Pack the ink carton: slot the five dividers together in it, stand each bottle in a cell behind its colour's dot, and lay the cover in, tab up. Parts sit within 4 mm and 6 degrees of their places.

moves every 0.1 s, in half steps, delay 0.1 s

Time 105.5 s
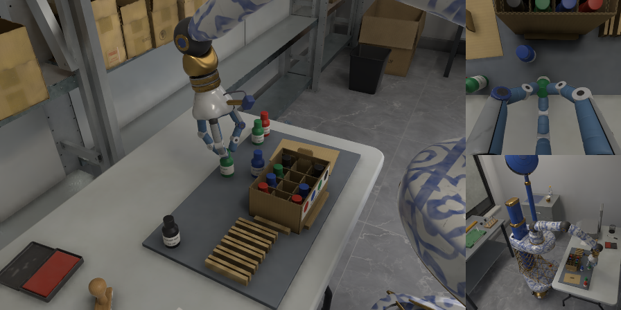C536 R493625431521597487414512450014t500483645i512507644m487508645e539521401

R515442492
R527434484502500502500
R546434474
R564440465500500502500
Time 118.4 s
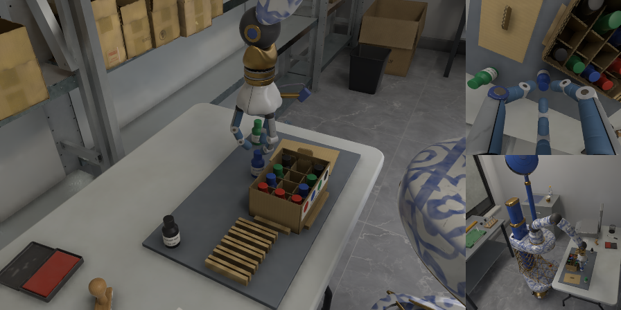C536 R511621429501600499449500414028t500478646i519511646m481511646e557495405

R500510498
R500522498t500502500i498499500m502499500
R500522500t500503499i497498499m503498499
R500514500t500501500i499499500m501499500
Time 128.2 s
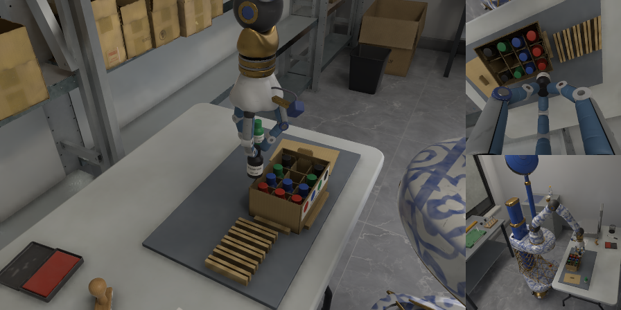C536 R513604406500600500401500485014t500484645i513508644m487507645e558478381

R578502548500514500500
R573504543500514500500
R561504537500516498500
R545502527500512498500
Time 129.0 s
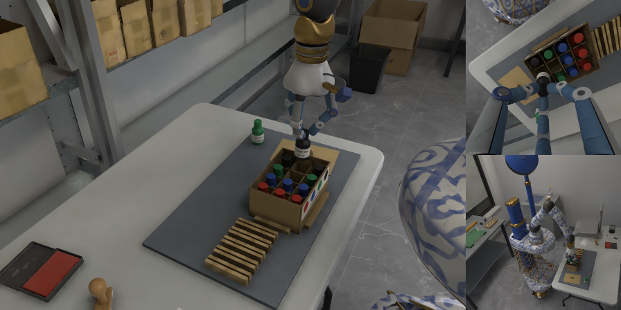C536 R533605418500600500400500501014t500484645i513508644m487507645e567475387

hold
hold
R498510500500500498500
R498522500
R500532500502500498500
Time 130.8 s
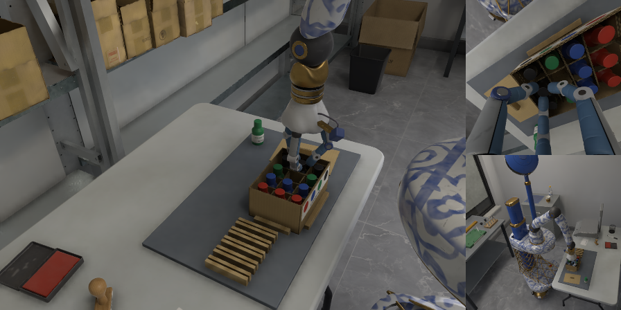C536 R533624418501600500400501501018t500482645i515509645m486508645e556487395

R497462504
R492462517500496500500t500499500
R485472534500490500500t500498500i502501500m497502500
R474484557500488500500t500497501i503502501m496502501
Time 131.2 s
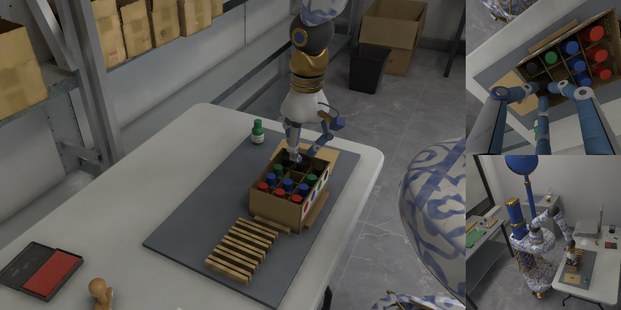C536 R532618420501600500400501499020t500481645i516509645m485508645e560483394

R463494577500488500500t500497501m496502501
R457504591500488500500i502502501
R456508595500486502500
R456510595500486502500m499501501
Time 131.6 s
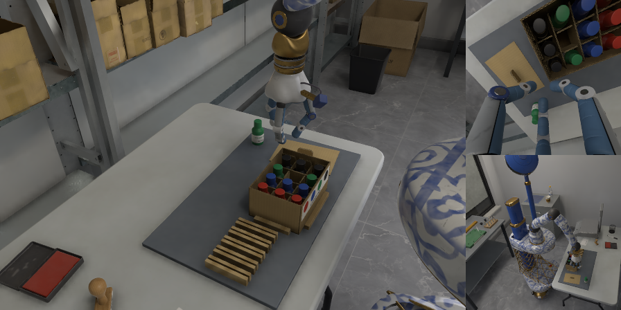C536 R524617438501600500401501489027t500478646i518511646m481510646e559492403

R457512591502488502500e484562540
R462514579502488502500t500499500
R469512562502488502500
R480508544502490502500
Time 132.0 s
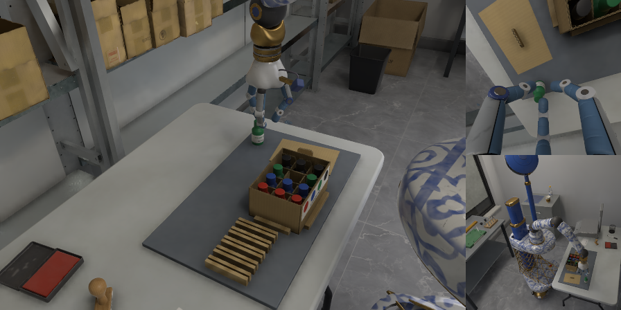C536 R515620456501600499402500479028t500478646i519511646m480511647e556505412

R488504525502494500500
R494502511
R497502504
hold
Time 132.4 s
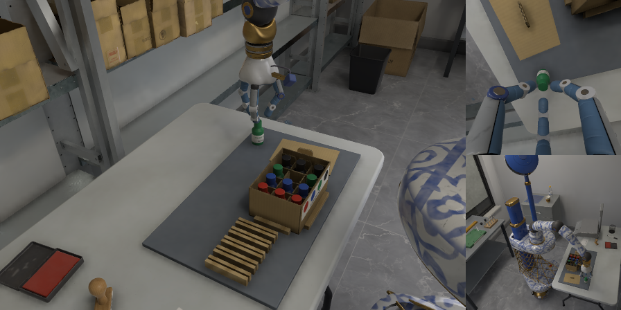C536 R513621462501600500403500475029t500477646i519511646m480511647e556509413

hold
hold
R500510500
R500520498t500502501i499499501m502499500
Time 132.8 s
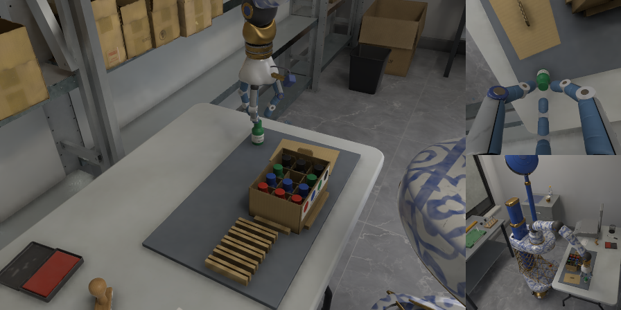C536 R513622462500600500403500475029t500477646i519511646m480511647e555509413

R500522500t500501500i498499500m503498499
R500514500t500505498i493496497m508495497
R502508500t500502499i498499499m502499499
Rt500505499i495497498m505497498
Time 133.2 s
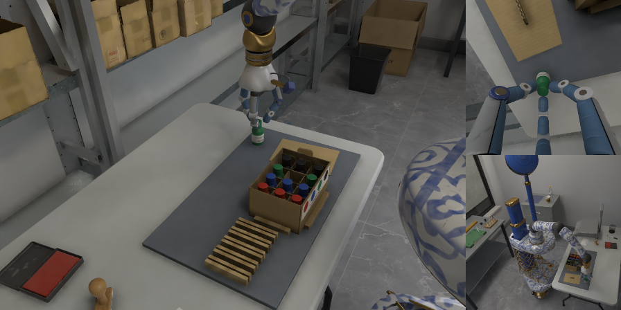C536 R513625462500600500403500475019t500481645i515509645m486508645e555511414

Rt500499501i501500501m499501501
Rt500502499i496498498m504498498
Rt500506497i492495496m509495496
R500498500t500508496i489494494m511493494
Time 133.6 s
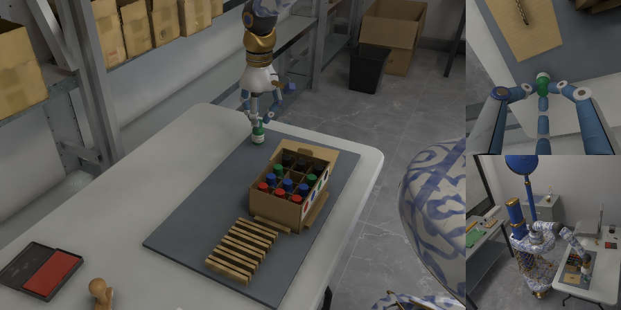C536 R513625462500600500403500475016t500483645i513508644m487507645e555511414

R500486500m510494495
R501472496t500507497
R504460484i491495496
R509454467
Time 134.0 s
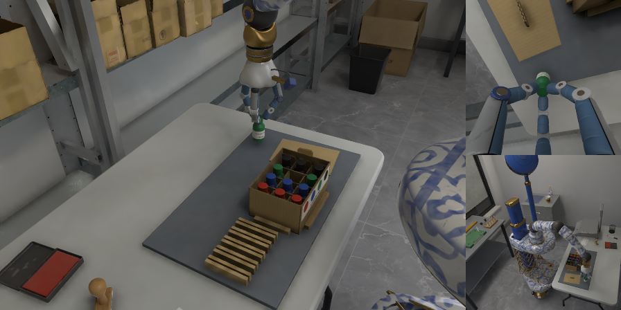C536 R513620460500600500403500475014t500483645i512507644m487507644e556507412

R518450446
R525448427498498500500
R526452415
R527458411
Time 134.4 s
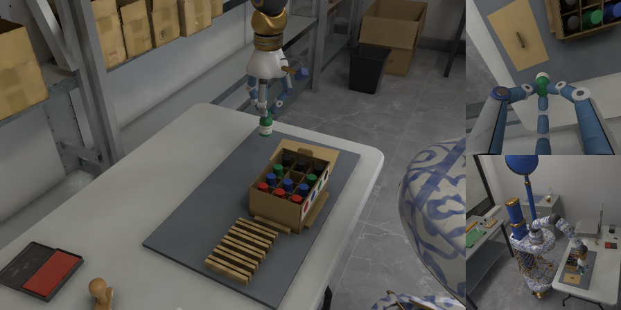C536 R518609445500600500403500475014t500483645i512507645m487507644e560491403

R529466409
R531476409
R529488409
R527496413
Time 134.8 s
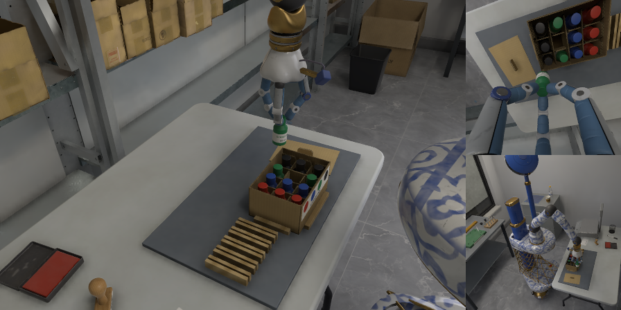C536 R524604425500600500403500475014t500483645i512507645m487507644e565479391

R525502425
R519504438
R512506457
R507504477
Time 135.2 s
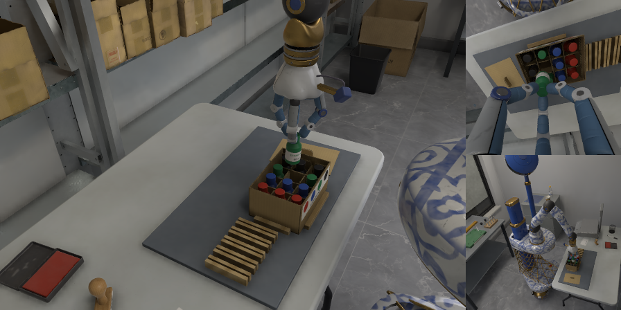C536 R528605411500600500403500475014t500483645i512507645m487507644e566474385

R503502490
hold
Ri492494495
hold
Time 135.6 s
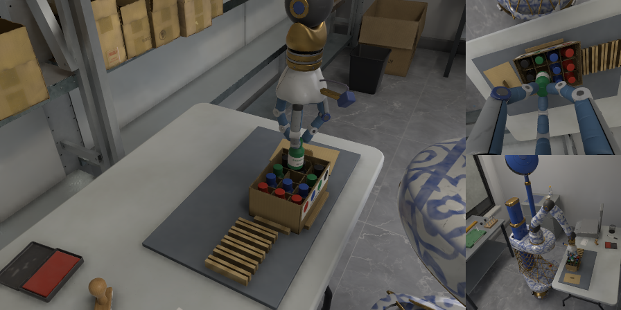C536 R529605410500600500403500475014t500483645i512507645m487507644e566474385

R500500500
hold
R500502500
R500510500498500498500
R498520500
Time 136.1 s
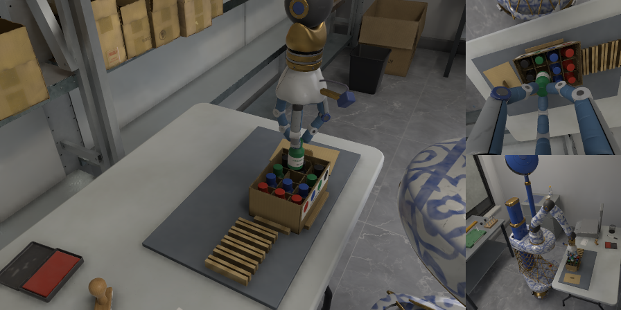C536 R529605410501600499403500475014t500483645i512507644m488507644e565475385

R498532500500500498500
R500540500
R500546500
R500548500
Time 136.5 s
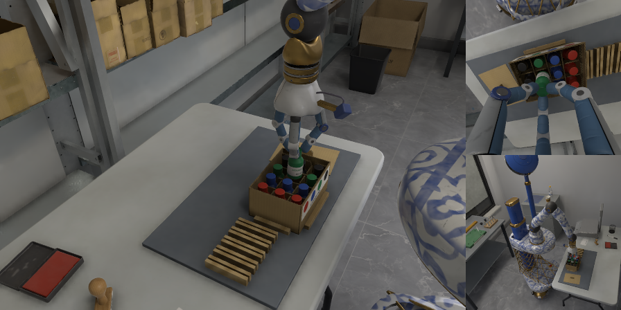C536 R529613410502600499403502475014t500483645i512507644m488507644e560480389

R500544500
R500538500
R500528500
R500516500t500506498i493496497m507497497
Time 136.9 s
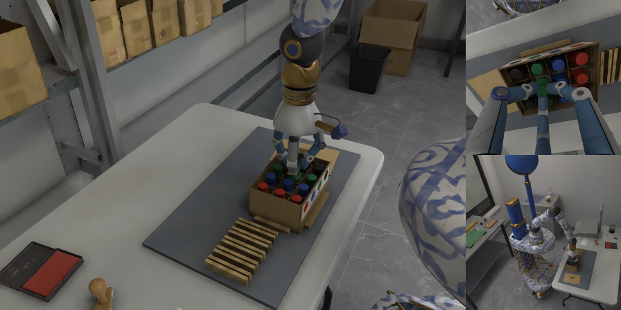C536 R529622410502600499403502475014t500483645i512507644m488507644e556485391

R500506500t500502499i498499499m502499499
Rt500499500i501500500m499500500
Ri501500500m499500500
hold
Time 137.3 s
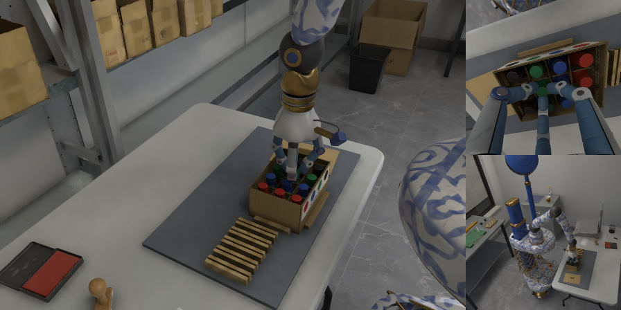C536 R529624410502600499403502475017t500481645i514507645m486507645e554487392

hold
hold
Rm501500499
Rt500499499i501501499m499501499
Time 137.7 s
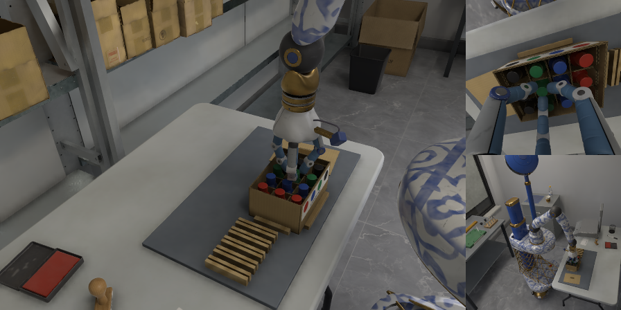C536 R529624410502600499403502475018t500481645i514507645m486507645e554487392

hold
R500488500
R500470500
R503462505500494500500t500500501i502502501m498501501
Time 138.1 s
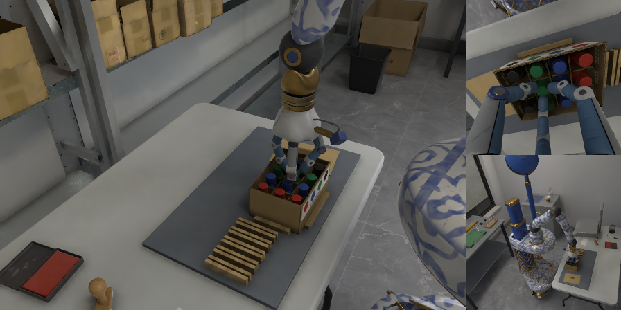C536 R529622410502600499403502475020t500480644i515508644m485508644e556485391

R506464515500482500500t500499502i503502502m497502502
R510474530500472500500t500501502i501501502m499501502
R516486545498466500500t500499501i501501501m499501501
R518494557500462500500t500503498i495497498m505497498
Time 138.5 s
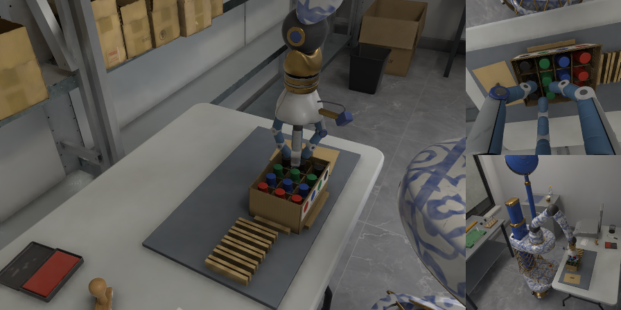C536 R530616415502600499409501460023t500480646i517510646m483509646e563482394

R520502561500462502500t500501500i499500500m501500500
R520512559500462502500t500505498i495497498m505498498
R521522562500462500500t500508497i492495496m508496496
R520532561502464500500t500500501i502501501m499501501
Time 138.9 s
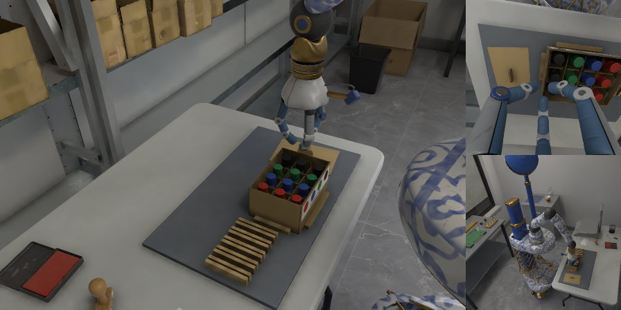C536 R535617428501600499424500435016t500483645i513508645m486508645e569486404

R521542562502464502500t500499501i501500501m499500501e511540548
R518546555500464502500t500495503i506503504m494503504
R516544547502464500500i503502502m497502502
R511536534502468500500t500498501
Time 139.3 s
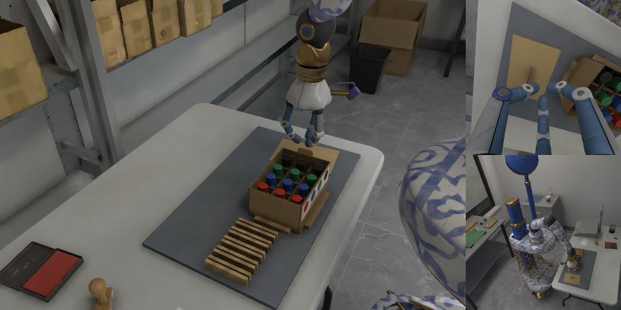C536 R539626441501600499445499416018t500483646i514508646m486508646e571495415

R507524521502478502500
R505512511502488502500
R501504504
hold
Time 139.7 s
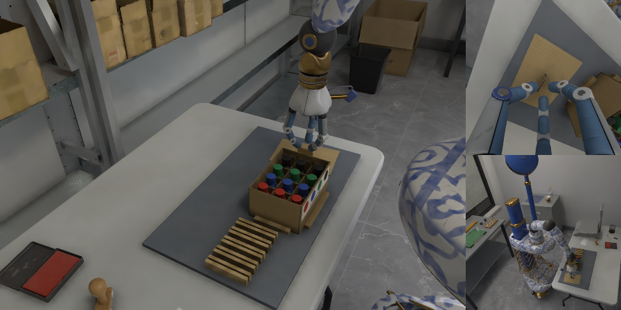C536 R540631445500600500458499409020t500481647i516509647m485509647e573499418

hold
hold
R500514500
R500528500t500501500
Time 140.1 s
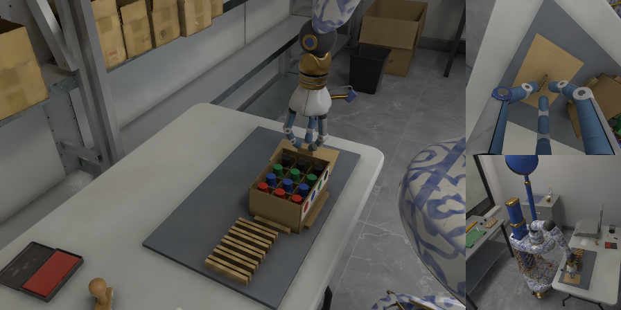C536 R540632445500600500458500409020t500481647i516509647m485509647e572500418

R500526500t500504498i495497498m505497498
R500518502500500500500t500502500i499499500m501499500
Rt500504498i495497497m505497497
R500502500t500508497i490494495m509494495
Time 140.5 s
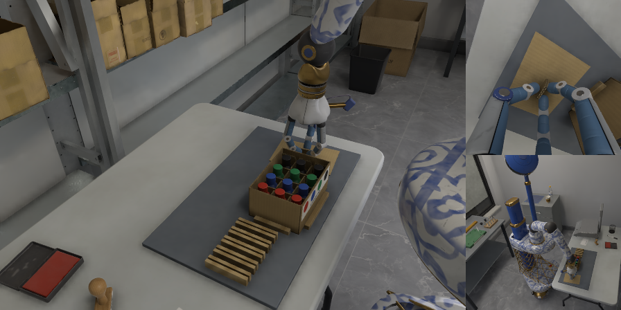C536 R540637445500600499458499409014t500484646i513508646m487508646e571503420

Rt500501501i499500501m501499501
Rt500496502i500500503m499500503
Ri506503503m499500503
Rt500499500i502500501
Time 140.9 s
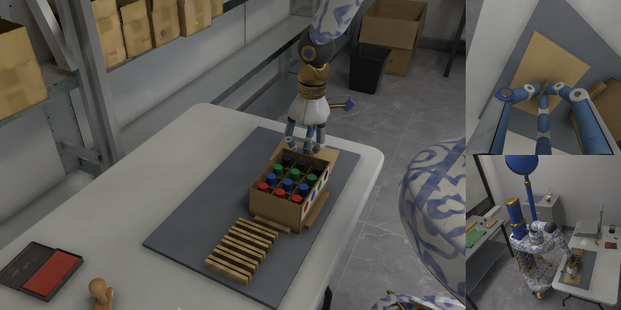C536 R540637445500600500458500409012t500484647i511507647m489506647e571503420

Rt500506498i494497497m505497497
Rt500502500i498499500m502499500
Rt500504500i497498500
Rt500502499i499498499m502498499
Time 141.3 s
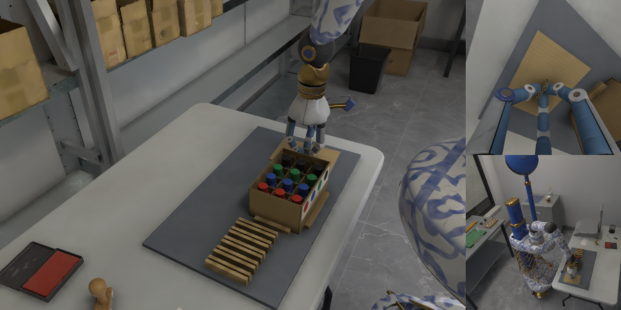C536 R540637445500600500458500409007t500486646i509506646m491505646e571503420

Rt500507496i492495494m509495494
Rt500511494i487492491m514492490
R500496500
R500482500m511492493
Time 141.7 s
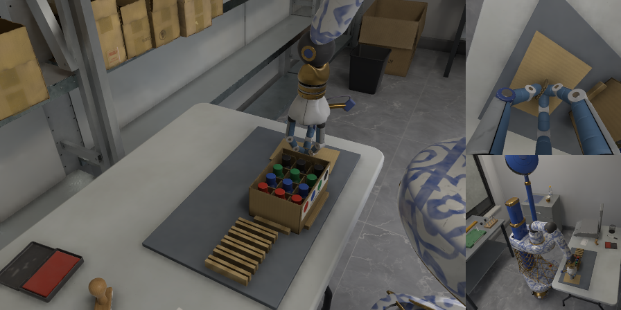C536 R540637445500600500458500409002t500488645i507504644m494504644e571503420

R500464500t500510495i489493493
R500448498500504500500
R499436494498510500500
R494432487498522500500
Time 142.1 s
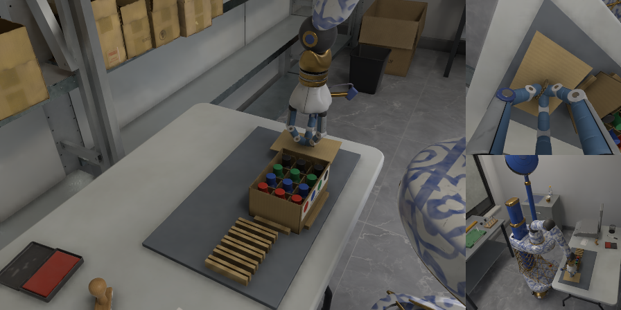C536 R540626445500600499455499411001t500488645i506504644m494504645e574495416

R493432481498532500500
R490444472498536500500
R488454470498538500500
R488466468498538498500
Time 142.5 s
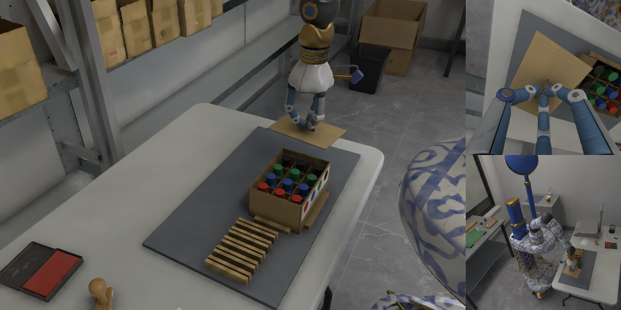C536 R538614440500600499436499423001t500488645i506504644m494504645e575487410

R488474468498536500500
R486482468498536500500
R488486468498536500500m510492493
R488492468498536500500
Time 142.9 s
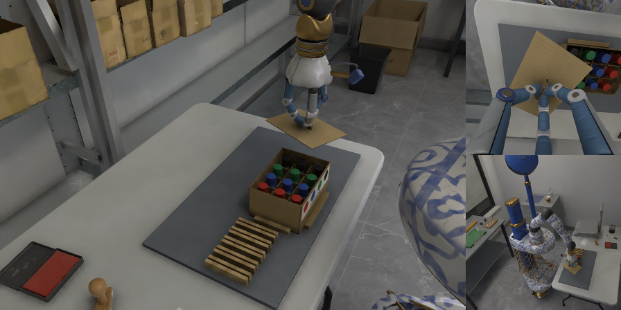C536 R535609432500600498415499448001t500488645i506504644m494504645e572481401

R488494468498536500500
R488498468498538500500
R488498468498536500500
R489500466498536500500
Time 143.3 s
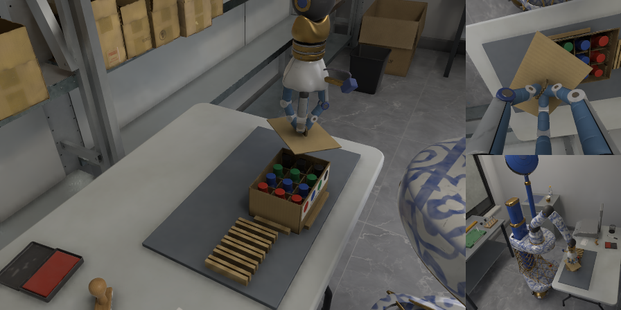C536 R533608425499600497403499474001t500488645i506504644m494504645e569479396

R487502466498538500500
R488504468498536500500
R488506468498536500500t500511494m509491493
R488506468500536500500
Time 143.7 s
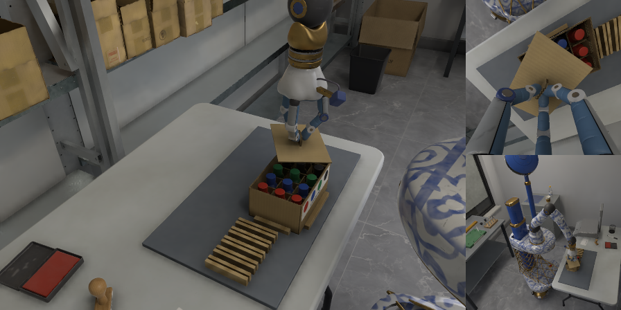C536 R530609417499600497400499503001t500488645i506504644m494504645e565478391

R488508468500536500500
R488508468498538500500
R488510468498538500500
R492512473498536500500
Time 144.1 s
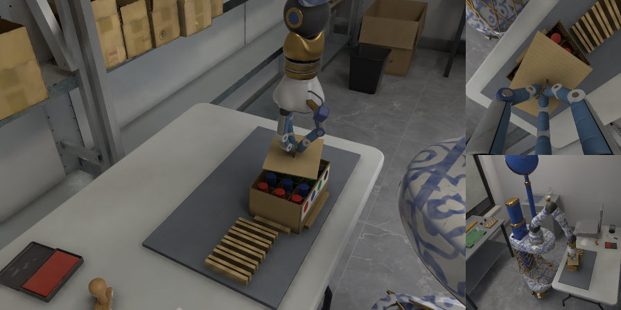C536 R527611410498600497405499531001t500488645i506504644m494504645e561478387

R493514479498534500500
R494518487500526500500
R497518492500516500500
R499512496500508502500i489493493m508492494
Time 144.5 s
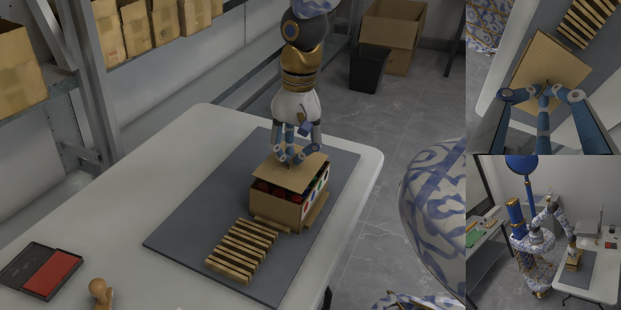C536 R526615407498600497413500550001t500488645i506504644m494504645e557480385

hold
hold
hold
R500502500502496502500
R500504500501494506500
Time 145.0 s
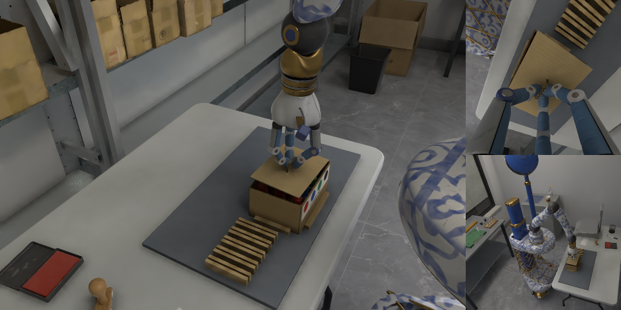C536 R526615407497600497414499550001t500488645i506504644m494504645e557480386

R500508500501496504500i489492492
R502512500
R504510501
R506506503501500496500
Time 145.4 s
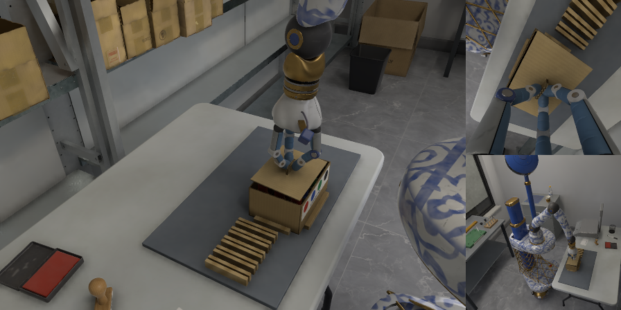C536 R526617407495600498412496548001t500488645i506504644m494503645e557481387

R504508503501500492500
R498510500499500490500
R496510499500500488500i489491492m507492495
R496508499502500488500
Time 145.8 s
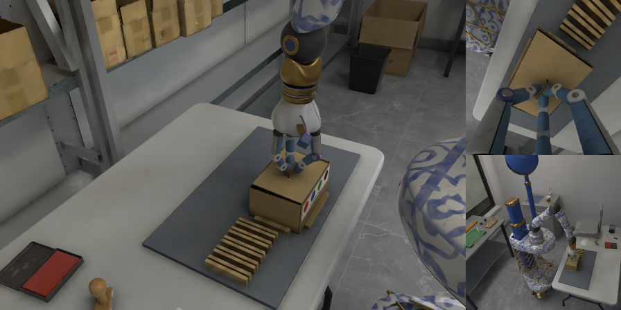C536 R526619407501600498412502548001t500488645i506504644m494503645e553484385

hold
hold
hold
R500500500t500505498i494495496m504496498
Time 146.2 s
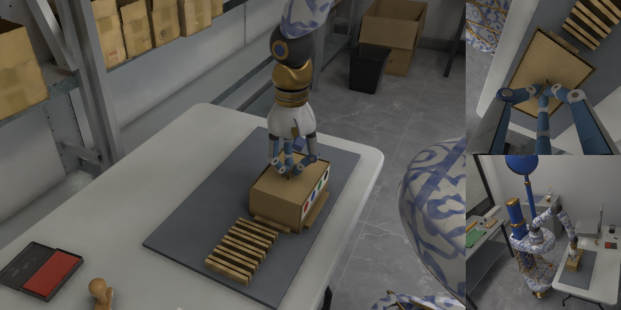C536 R526620407505600498412505548001t500488645i506504644m494503645e551485384

Rt500501500i499500500m501500500
Rt500499500i501500500m499500500
Rt500499500i501501500m498501500
Rt500498499i502501499
Rt500498499i503501499m497501499
Rt500496500i504502500m496502500
Rt500498500
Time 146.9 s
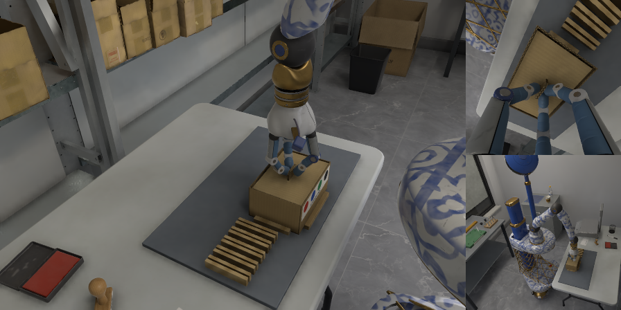C536 R526620407505600498412505548008t500484645i509506644m491505645e551485384

Rt500499501i504502502m495503501
Rt500499501i504502502m496503501
R500494500i504502502m496502501
R500486500
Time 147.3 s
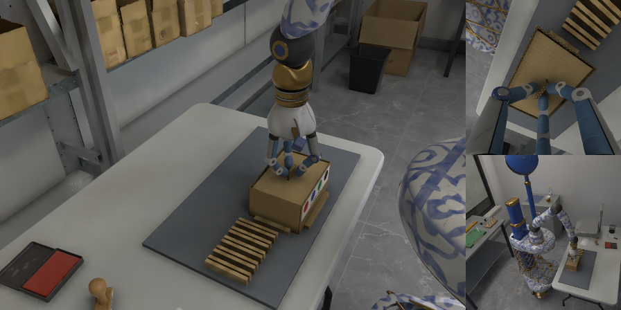C536 R526620407505600498412505548017t500482646i513508645m486508646e551484384

R500466500t500494500i507503501m494503501
R500440500
R500422500
R500416500
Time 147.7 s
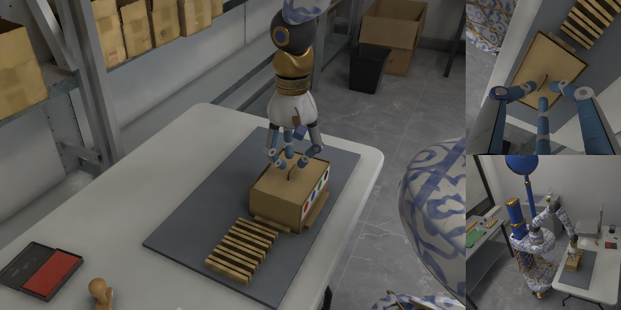C536 R526610407504600498412505548029t500477646i519511647m481511647e558477379

R500426500i501501500
R500446500
R500470500
R500488500
